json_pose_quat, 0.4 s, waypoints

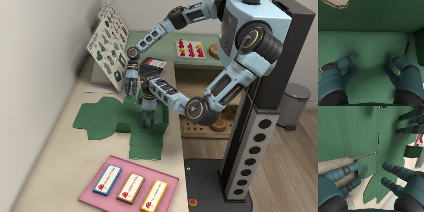R 507 -155 787, 3 64 -77, 2 77 64, 42, tips 19 -29 113, 19 29 113, -19 29 113, -19 -29 113. L 407 28 777, 0 0 -100, 2 100 0, 65, tips 19 42 131, 19 -39 131, -19 -43 131, -19 40 131. Base. Camera 402 960 1558, -3 -80 -60, -100 1 5
{"right": {"position": [0.507, -0.155, 0.787], "rotation": [0.012, 0.014, 0.941, 0.339], "gripper": 0.042, "thumb": [0.019, -0.029, 0.113], "index": [0.019, 0.029, 0.113], "middle": [-0.019, 0.029, 0.113], "ring": [-0.019, -0.029, 0.113]}, "left": {"position": [0.407, 0.028, 0.777], "rotation": [0.001, 0.012, 1.000, 0.001], "gripper": 0.065, "thumb": [0.019, 0.042, 0.131], "index": [0.019, -0.039, 0.131], "middle": [-0.019, -0.043, 0.131], "ring": [-0.019, 0.040, 0.131]}, "base": [0.000, 0.000, 0.000]}

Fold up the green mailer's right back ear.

{"right": {"position": [0.508, -0.129, 0.821], "rotation": [0.011, 0.015, 0.939, 0.342], "gripper": 0.041, "index": [0.019, 0.029, 0.114], "middle": [-0.019, 0.029, 0.114], "ring": [-0.019, -0.029, 0.114]}, "left": {"position": [0.406, 0.030, 0.766], "rotation": [0.000, 0.012, 1.000, -0.001], "gripper": 0.072, "thumb": [0.019, 0.044, 0.131], "index": [0.019, -0.044, 0.131], "middle": [-0.019, -0.044, 0.131], "ring": [-0.019, 0.043, 0.131]}}
